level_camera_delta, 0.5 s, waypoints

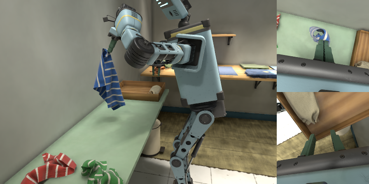R 141 412 1670, -5 100 -8, -85 -1 52, 40. L -155 121 1074, -48 87 13, 28 2 96, 2. Base. Camera 548, -1 32 95, 100 3 0

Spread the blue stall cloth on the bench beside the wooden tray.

R501501499500500500500 L500501499500500500498 B500500500
